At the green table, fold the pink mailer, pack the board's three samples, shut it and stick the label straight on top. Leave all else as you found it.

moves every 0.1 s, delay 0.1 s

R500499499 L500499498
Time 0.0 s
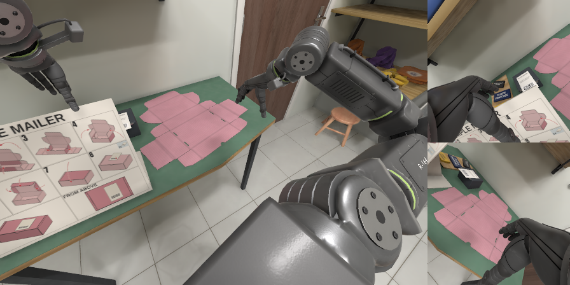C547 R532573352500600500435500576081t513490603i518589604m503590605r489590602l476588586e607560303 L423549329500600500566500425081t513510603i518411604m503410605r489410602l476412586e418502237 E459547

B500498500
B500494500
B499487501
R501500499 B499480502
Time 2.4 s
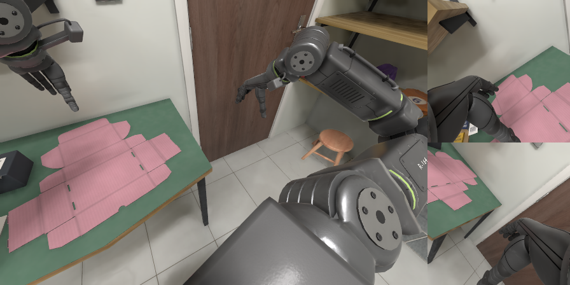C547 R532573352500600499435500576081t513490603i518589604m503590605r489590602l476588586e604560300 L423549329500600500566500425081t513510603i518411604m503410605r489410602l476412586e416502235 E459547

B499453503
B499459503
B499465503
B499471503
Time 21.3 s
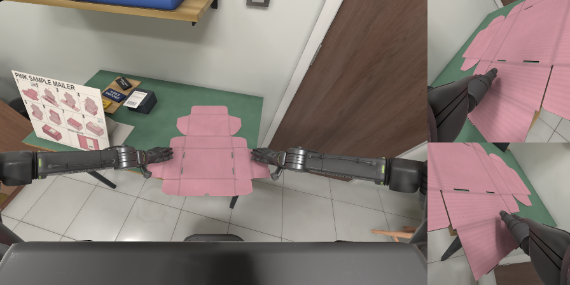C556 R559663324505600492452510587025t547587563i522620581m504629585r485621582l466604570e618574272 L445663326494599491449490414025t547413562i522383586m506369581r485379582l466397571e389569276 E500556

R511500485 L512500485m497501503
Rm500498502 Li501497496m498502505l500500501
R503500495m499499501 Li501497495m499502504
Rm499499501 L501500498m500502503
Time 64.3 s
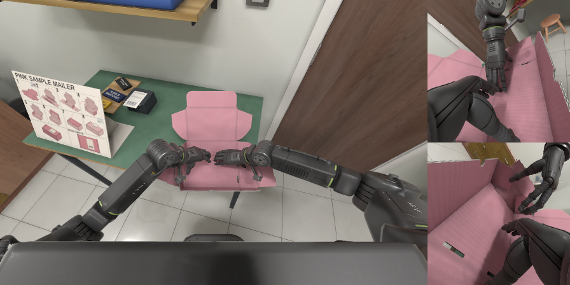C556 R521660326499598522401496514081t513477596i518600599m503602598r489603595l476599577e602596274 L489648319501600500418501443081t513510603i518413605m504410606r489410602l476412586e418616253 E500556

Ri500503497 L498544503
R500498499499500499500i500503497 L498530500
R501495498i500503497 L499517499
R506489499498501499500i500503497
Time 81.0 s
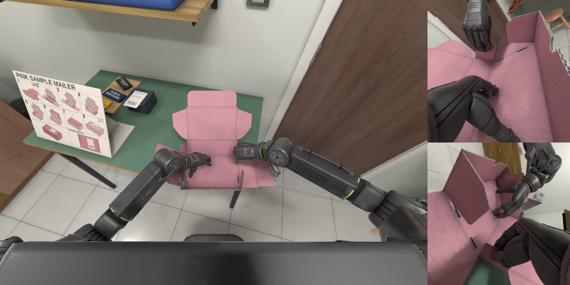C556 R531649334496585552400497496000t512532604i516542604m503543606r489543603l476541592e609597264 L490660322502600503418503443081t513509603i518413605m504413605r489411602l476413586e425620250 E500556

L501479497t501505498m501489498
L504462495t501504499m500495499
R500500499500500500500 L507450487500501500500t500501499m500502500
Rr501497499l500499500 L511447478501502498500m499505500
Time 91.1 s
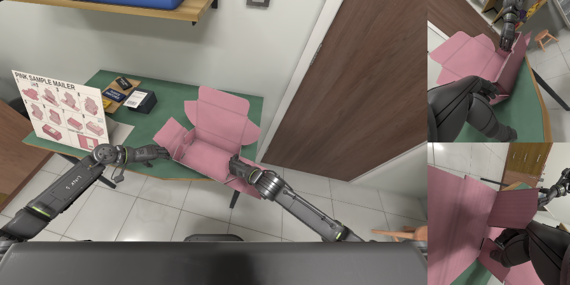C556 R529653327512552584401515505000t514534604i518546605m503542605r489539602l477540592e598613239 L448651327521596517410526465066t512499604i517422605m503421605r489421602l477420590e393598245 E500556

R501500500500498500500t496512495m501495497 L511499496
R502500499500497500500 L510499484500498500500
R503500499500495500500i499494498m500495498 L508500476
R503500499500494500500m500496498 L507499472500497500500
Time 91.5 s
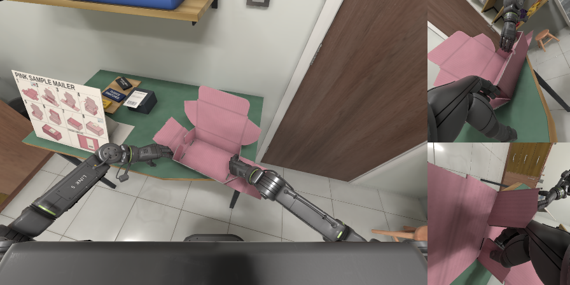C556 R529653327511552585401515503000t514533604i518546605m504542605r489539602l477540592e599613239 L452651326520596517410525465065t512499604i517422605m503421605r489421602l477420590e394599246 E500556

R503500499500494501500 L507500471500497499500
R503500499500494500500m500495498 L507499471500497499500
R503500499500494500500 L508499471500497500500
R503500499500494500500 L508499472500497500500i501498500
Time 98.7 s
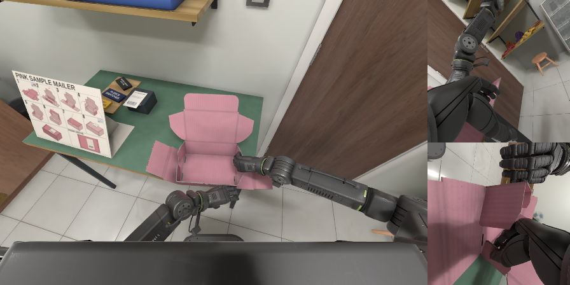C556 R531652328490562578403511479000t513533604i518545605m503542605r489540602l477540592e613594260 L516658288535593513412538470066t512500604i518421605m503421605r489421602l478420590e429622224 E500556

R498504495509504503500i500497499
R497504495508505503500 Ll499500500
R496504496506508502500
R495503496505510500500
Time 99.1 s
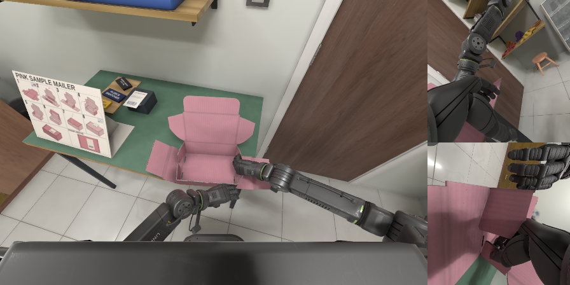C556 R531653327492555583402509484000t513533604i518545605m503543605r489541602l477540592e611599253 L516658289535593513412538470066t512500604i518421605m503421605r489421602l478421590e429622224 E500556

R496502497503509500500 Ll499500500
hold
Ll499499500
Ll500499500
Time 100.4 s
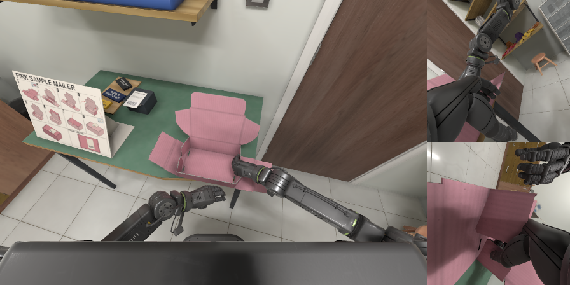C556 R530653327498553585401510492000t513533604i518546605m503542605r489540602l477540592e607606246 L501657288536592512412538471066t512500604i518421605m503421605r489421602l477420590e414615224 E500556

L424498513
L424497513500502499500
L425497513500502498500
L425497513
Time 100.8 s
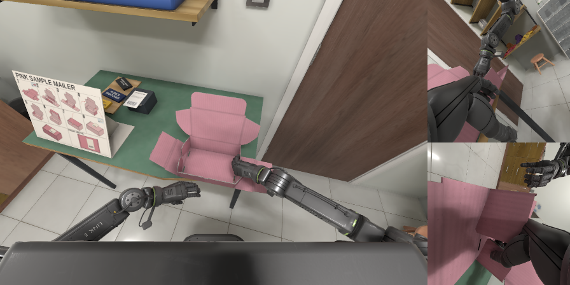C556 R530653327498553584401510492000t513534604i518546605m503543605r489540602l477540592e607606245 L478657291538592512412540473066t512500604i518421605m503421605r489421602l477420590e397603227 E500556

L425497512501502498500e484479493
L425497512e488483494
L425497512501502498500
L427496515500502498500
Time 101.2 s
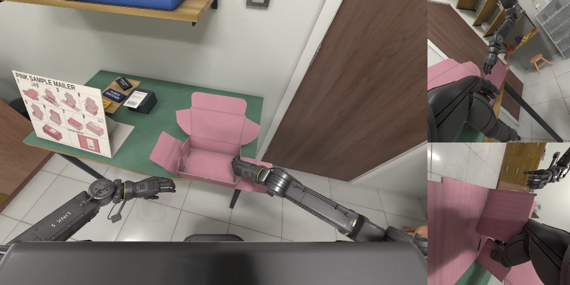C556 R530653327498553584401510492000t513534604i518546605m503543605r489540602l477540592e607606246 L454656296540591511413541475066t512500604i518421605m503421605r489421602l477420590e390595226 E500556

L430494519500503498500
L439490530501504497500
L451486542501504496500
L471486553500504496500
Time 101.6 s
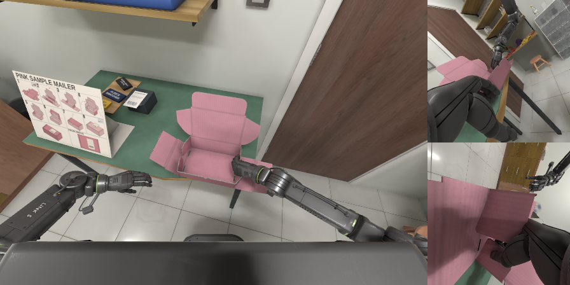C556 R530653327499553585401510492000t513534604i518546605m503542605r489540602l477540592e607606246 L432654302542590511413544478066t512500604i518421605m503421605r489421602l477420590e388592229 E500556

Rt501512496r501497499 L490489561500503498500e509508560
L508493566e514507564
L517496565e518505563
L517497548e516504546
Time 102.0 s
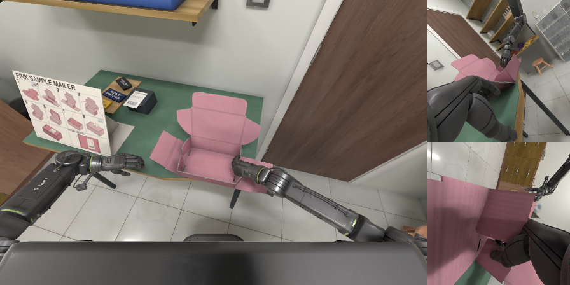C556 R530653327499553584401510492000t513534604i518546605m503542605r489540602l477540592e607606245 L426651319546588510414547481066t512500604i518421605m503421605r489421602l477420590e391595246 E500556

L511498528e510502527
Le503500510
hold
hold
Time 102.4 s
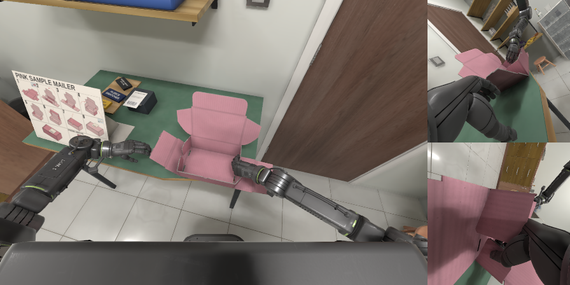C556 R530653326498553585401510492000t513534604i518546605m503542605r490540602l477540592e607606245 L430650331546588510414547481066t512500604i518421605m503421605r489421602l477420590e394596257 E500556

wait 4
L501500499
hold
hold
L512497502500501499500
L522494504
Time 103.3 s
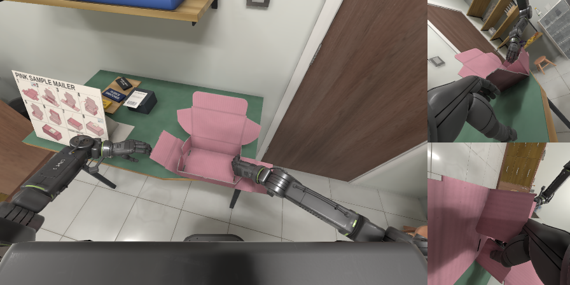C556 R530653327498553585401510492000t513534604i518546605m503542605r490540602l477540592e607606245 L430650332546588510414547481066t512500604i518421605m503421605r489421602l477420590e394596258 E500556

L533486503501503497500
L537479499501504496500
L540473495501505495500
R500503499501501500500 L541471493501507495500
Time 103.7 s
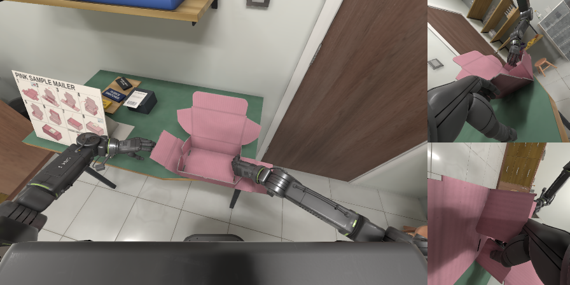C556 R530653327498553585401510492000t513534604i518546605m503542605r490540602l477540592e607606245 L438647332548587509414549484066t512500604i518421605m503421605r489421602l477420590e395596258 E500556

R500504499497501501500 L544473492500509496500
R499506498493501502500 L546477492500511497500
R499507497489501503500 L547482492500512498500
R499508497488501504500 L546487492500513498500m501500500
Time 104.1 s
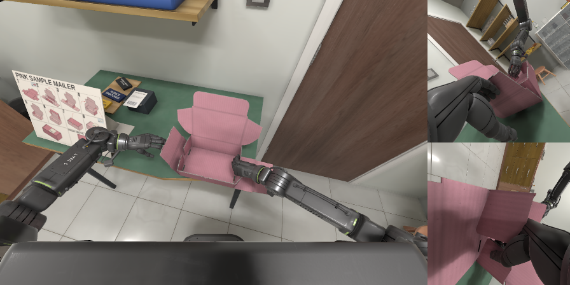C556 R530653326498556583401509492000t513534604i518546605m503542605r490539602l477540592e607605246 L451638330552585505415552491065t512500604i518421605m503422605r489421602l477420590e395596259 E500556

R500507498491501503500 L543494493500512497500
L539500494500511496500i500499501
L534508494500508495500
R499504499 L530514493500505495500
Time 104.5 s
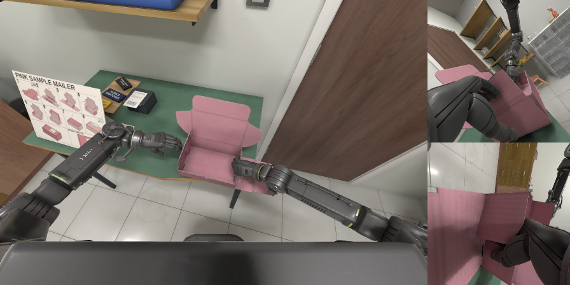C556 R530654325496565576401505491000t513534604i518546605m503542605r490539602l477540592e609602251 L465636328554584498416554502064t512500604i517423605m504421605r489421602l477420590e399598263 E500556

Rt502511496i499494498 L527520493i501496500
L524524494500501498500i501496499
L518528495501500501500
L513529496501500504500
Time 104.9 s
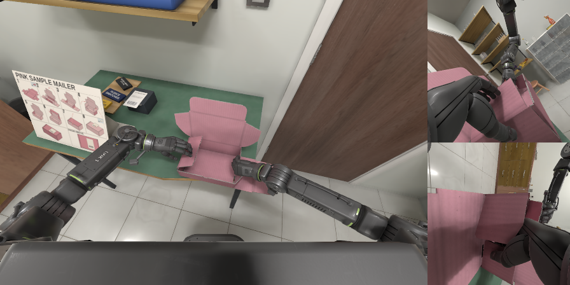C556 R530655325496565576401505491000t512533604i517546605m503542605r489540602l477540592e609602251 L474640326558581495419558506065t512500604i518421606m504421605r489421602l477420590e405603265 E500556

L508522497501500505500m499499500
Li500501500
Lt501498500
hold
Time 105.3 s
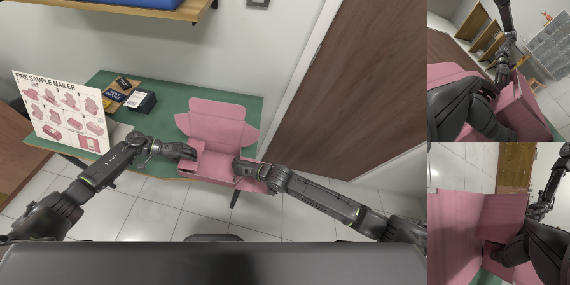C556 R530655325496565576401505491000t512533604i517546605m503542605r489540602l477540592e609602251 L477648325555583496417555506069t511502604i518420605m503421605r489421602l477420590e408605266 E500556

Lt502496501i500501500m500501501
hold
L501501500500501501500t502490501i500504500m500502500r500503500l500502501
L501504502500506506500t501488501i500505501m500502500r500506500l500505502
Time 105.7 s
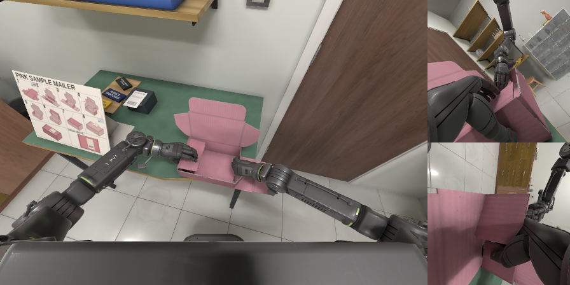C556 R530655325496565576401505491000t512533604i517546605m503542605r489540602l477540592e609602251 L477648325554584496416555507069t512502604i518421605m503421605r489421602l477420590e408605266 E500556

L501506505501511512500
L501509506502513518500m500502500e505486528
L501511506504511522500t499492501m500502500e503484526
L500513505505508524500t497494500m500502500r500501500e500484522
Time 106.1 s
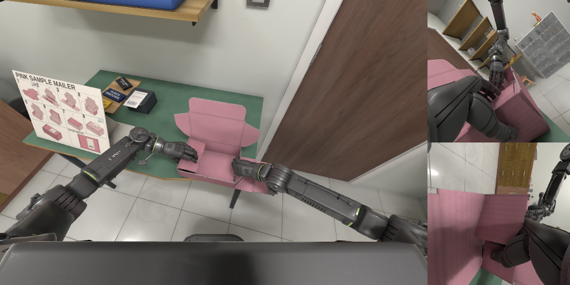C556 R530655326496565576401505491000t512533604i517546605m503542605r489540602l477540592e609602251 L477650326546589493412546514063t514498605i518423606m503422605r489426602l477425592e409603271 E500556

L499513503506505526500t497494500i500504500m500503500r500502500l500501500e499486517
L497512502506503526500
L496510502506502525500t501495500i499504500r500501500l500502500
L495507502505501518500t502495500i500504500m500503500r500501500l500503500
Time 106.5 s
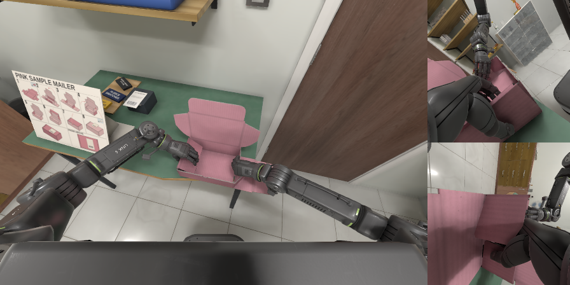C556 R530655325496565576401505491000t512533604i517546605m503542605r489540603l477540592e609602251 L476654327520598495405521523054t511492605i518426606m503425605r489428602l477427592e409598277 E500556

L494504502503500511500t502495500i500505500m500503500l500504500
L493501501500500502500t501496500i500506500m500504500l500504500
Lt500496500i500506500m500504500r500501500l500503500
Rt503512496 L496499500t500496499i500506500m500505500l500503500
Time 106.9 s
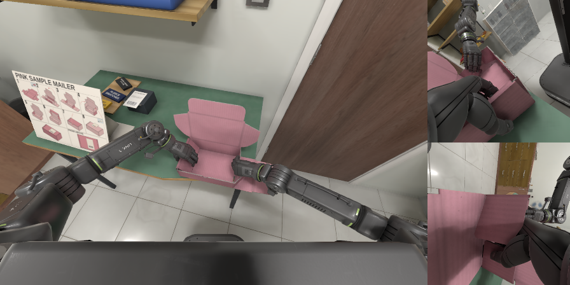C556 R530655325496565576401505491000t512533604i517545605m503542605r489540603l477540592e609602251 L474656328505600499403505524046t513486605i518429606m503428605r490428602l477431592e408596279 E500556

Lt500496499i500506499r500501500l500503500
L498499500500500499500t500496499i500507499m500505499r500501500l500504500
Lt500497499i500507499m500505499l500504500
Lt500497500r500501500
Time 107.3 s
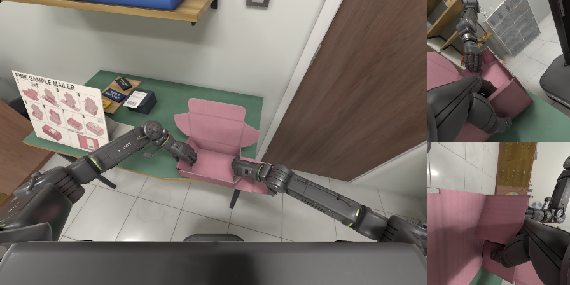C556 R530655325496565576401505491000t513533604i517545605m503542605r489540603l477540592e609602251 L473656328506600498403506524037t513482604i518432605m503431605r490429602l477435592e408596278 E500556

Li500506500m500504500l500502500
R499500500500500500500 Lt500498500r500501500l500502500
Lt500497500i499506500m500504500l500502500
Lm500504500r500501500l500503500
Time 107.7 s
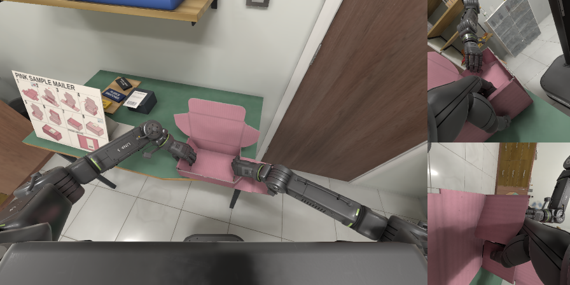C556 R530655325496565576401505491000t513533604i517546605m503542605r489540603l477540592e609602251 L473656328507600498403507524031t513479604i518435605m503435605r490430602l477438592e408596278 E500556

L500500499t500496499i500506499m500504499r500501500
R500500499 Lt500494499i500507499m500505500r500501500l499503500
Rt503513495i500494498 L500500499t501492498i500507499m500505499r500502500
R500502499t504523490i500489496m501492496r501495497l500499500 L497498500499500496500t501491498i500507499
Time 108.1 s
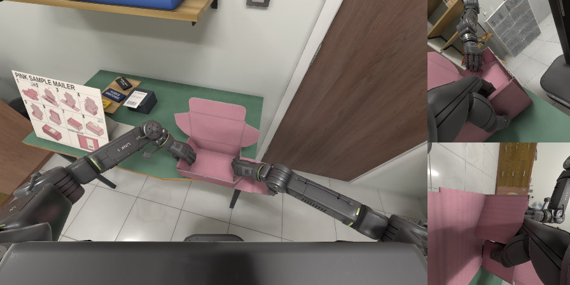C556 R530654325496565576401505491000t513533604i517546605m503542605r489540602l477540592e609602251 L473656328507600498403507524027t513478604i518438605m503438605r490431602l477441592e408596278 E500556

R499504499501502501500t505531483i499484493m501489494r501494497 L494497502498500491500t501489497i500507499m500504499r500502500l500502500
L494497502498500490500t501488497i500507499r500502500
R499504499i498484492r501495497 L496498501499500492500t501489497i500508498m500504499r500502500l500502500
Ri496485493m498491496 L497499501t501490497i500510498m501505499r500502500
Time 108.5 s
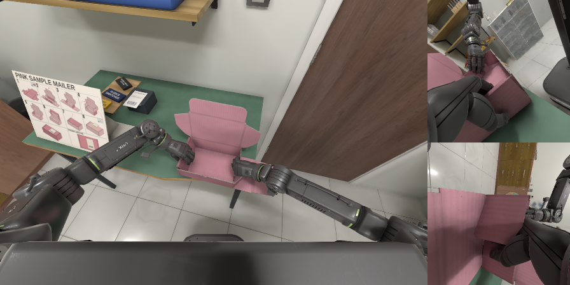C556 R530655325497565576400505491000t515534604i520545605m506542605r489539602l477539592e609602250 L472655329513599496404514524019t513473603i518441605m503441605r490433602l477443592e408597277 E500556

Rm497492496 Lt501489497m501506499r500502500
Rm499491496 Lt501488496i499511497r500503500l501503499
Rt504531482i494486493m502489494 Lt501487496i499512497m500507498
Lt501485495i499513497m500508498r500503499
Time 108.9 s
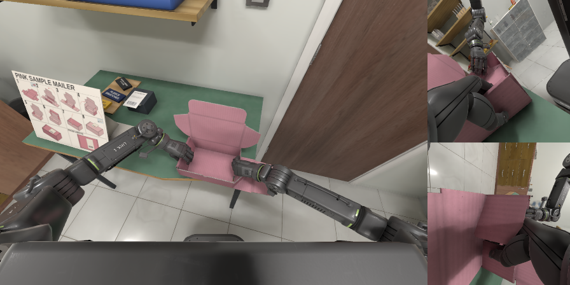C556 R530655325497565576400504492000t516534604i523544605m503541605r489539601l477539592e608602250 L472655329517599496404517524018t513472603i518441605m504441605r490436602l477442592e408597277 E500556

Rm499492495 Lt502484494i499513496r500503499l500502500
Ri493486493m501491495 Lt502483494i499514496m500508498r500503500
Lt502482493i500515495m500509497r500502500
Ri494484492m502489493 L499499500499500498500t502480492i500515495r500502500
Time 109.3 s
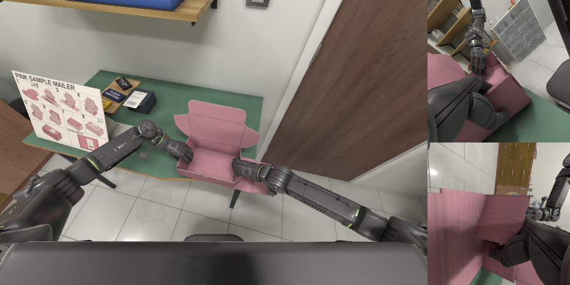C556 R530655325497565576400505492000t516534604i522545605m502541605r489539601l477539592e608603250 L472655329517599496404517524017t513472603i517442605m503442605r490439601l477443592e408597277 E500556

R499503500501501500500t504529484m503487492l500499499 L498499500499500497500t503479492i500516495m500510497r500503500l500503500
L498498499499500496500t503479491i499516495
Rt503529484m501489494 L498498499499499496500t503477490i499517494m501510496r500503500
L499499499499499497500t503476489i499518494m501511496r500503499l501504499
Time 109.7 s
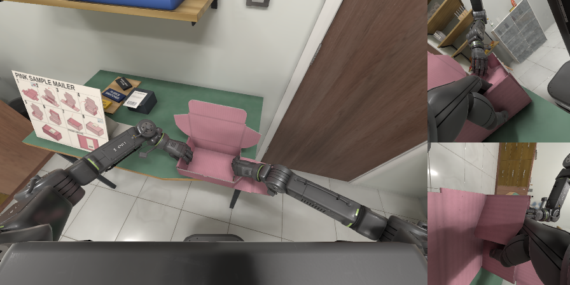C556 R530655325497566575400505491000t515535604i520545605m504542605r489539602l477539591e609602250 L472655329519598495405520524015t513471603i518443605m503443605r490442602l476443592e408597277 E500556

hold
Lt504475488i499518494r500503499l501504499
Lt504474487
L500499499
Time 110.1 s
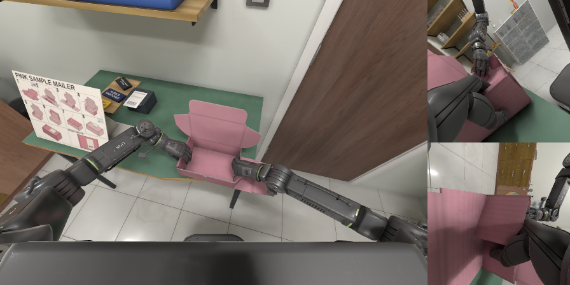C556 R530655325497566575400505491000t515535604i520545605m503542606r489539601l477539591e609602250 L472655329521598495405522524011t513470603i518446605m504446605r490444601l477444592e408597277 E500556

hold
hold
L500499499500500498500
Rt501529484i496483491m501489493 L500499499499500497500
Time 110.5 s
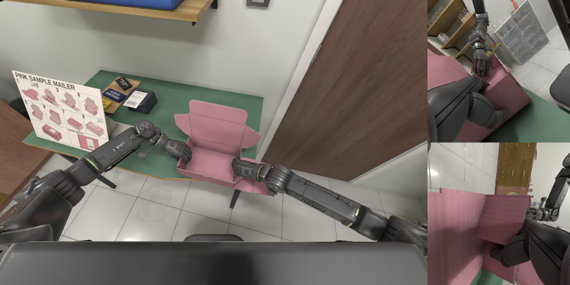C556 R530655325497566575400505491000t515535604i520545605m503542606r489539601l477539591e609602250 L472654329521598495405522524009t513469603i518447605m504446605r490445601l477445592e408597277 E500556

L500499499499500496500
L500499499499500495500
hold
Lr500502500l500503500
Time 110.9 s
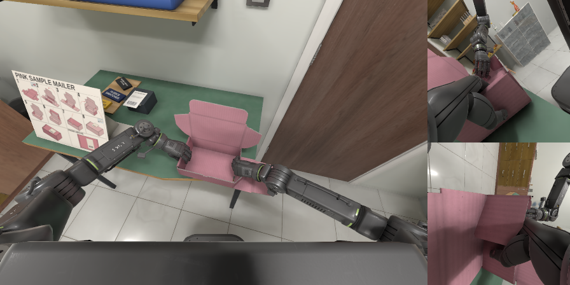C556 R530655325497566575401505491000t515535604i518545605m503542605r489539601l477539591e609602250 L472654329524597494406525524009t513469602i518448605m504447604r490445601l477445592e408598276 E500556

hold
hold
L501500500498500505500t503478489i499512495m500505497r500502500
L502502500497501511500t503482492i500510496m500504498r500501500e504492513
L503504500495502516500t502485494i500508497m500503498e505487519
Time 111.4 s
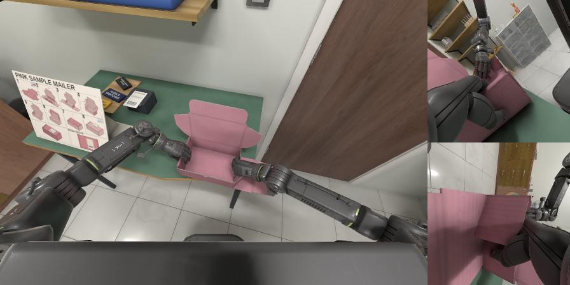C556 R530655325497566575401505491000t515535604i518545605m503542605r489539601l477539591e609602251 L472654329525597493406526524008t513469602i517448605m504448604r490446601l477445592e409598277 E500556

L503505500494502518500t502487496i500507498m500503499e508486522
L503504500491502518500t501489496i499506498m500502499l500502500e512483527
L503503501487502518500t502489496i500505498m500501500l500501500e519481531
L503503502483501516500e526482534
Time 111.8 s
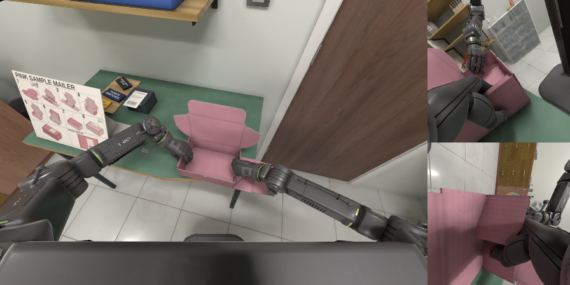C556 R530655325497566575401505491000t515535604i518545605m503542605r489539602l477539591e609602251 L472656329507599487404511525009t513470603i517448605m503448604r490447601l477447592e411594283 E500556

L502504502481501513500t502489496i500504499l500501500
Rt501529484m501488492r502494497 L501506501486500508500t502490496i500503499e525490523
L500508500t501490497e517494515
L500510499497500502500e510496509
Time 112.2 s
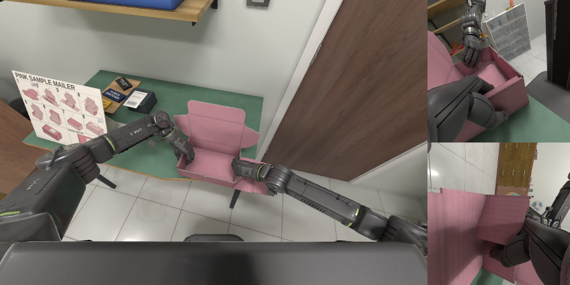C556 R530655325497566575401505491000t515535604i518545605m503542605r489540602l477539591e609602251 L472657329493595470403501526010t514470603i518448604m503447604r490447601l477448592e418589292 E500556

Rm500489494 L499511499t500490497e507499505
L499511499m500501500
Li499504499
Rt500528485m499490495
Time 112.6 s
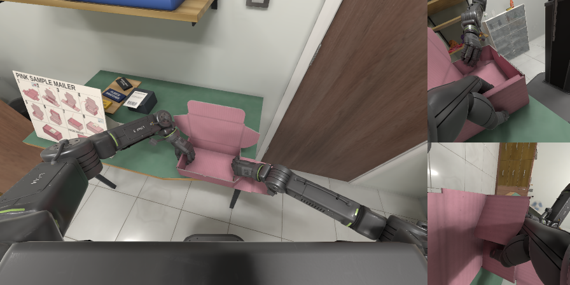C556 R530655326497565576401505491000t514535604i518545605m505542605r489540602l477539591e608603251 L472658330492595469403500526010t514471603i518449604m503447604r490447601l477448592e420587295 E500556

hold
hold
Rm497493496 L499504498t501481492i500509497m500504498r500501500l500501500
L499500498t502472486i500514495m500506498r500502500l500502500e502497503
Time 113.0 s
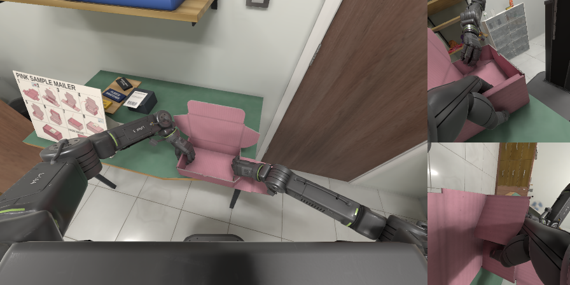C556 R530655326497565576400505491000t514534604i518545605m507542606r489540602l477539591e608603252 L472658330492595470404500526010t515471603i517449604m503447604r490447601l477448592e420587295 E500556

Rm498491495l501499500 L499498498t502472485e500494504
Rm501488493 L499497498t502471485i499515494m500507497r500503499e500493505
Rm501486492l501499500 L499496498t503471485l501503499e500493505
L500495498e500493504
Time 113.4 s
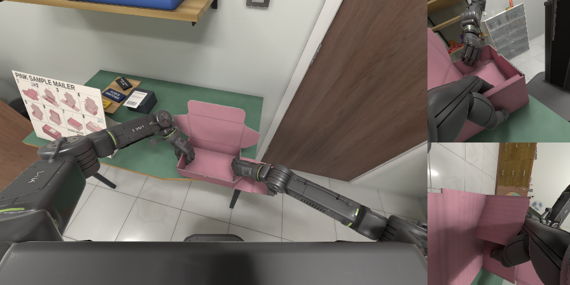C556 R530655325497566575401505491000t514535604i518545605m503542606r489540602l476539592e609602251 L472657329491595469404500526007t514470603i518450604m503449604r490448601l476450592e419586295 E500556

R500502500 L500495499m501505498
Rm500489494 Lr500501500l501501500
hold
hold
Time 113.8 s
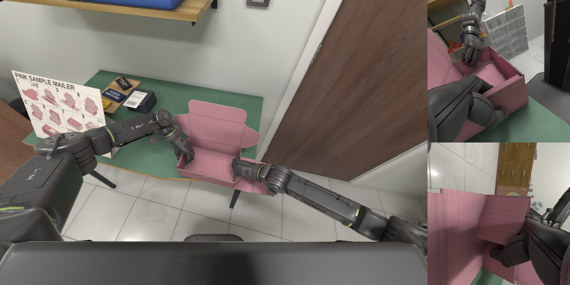C556 R530655325497566575401505491000t514534604i518545605m505542606r489539602l477539592e609602250 L472656329491595469404499527006t514469603i518451604m503450603r490449601l476451591e418584296 E500556

Lr500502500
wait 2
L499505499t504471484r501502500
L499509499
L500512499r500503499e509502503
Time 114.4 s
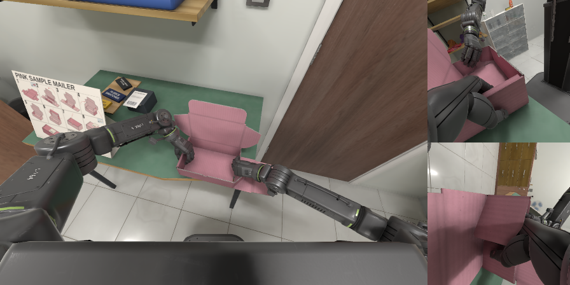C556 R530655325497565576400505491000t514534604i518545605m505542606r489540602l477539592e609602250 L472656329491595469404499527006t514469603i518451604m504450603r490450601l476451592e419584296 E500556

L500511498t505472484r500503499e508501504
Lm500504499l500499500
Lt503472484m500505498l501500500
L499509498t502472485
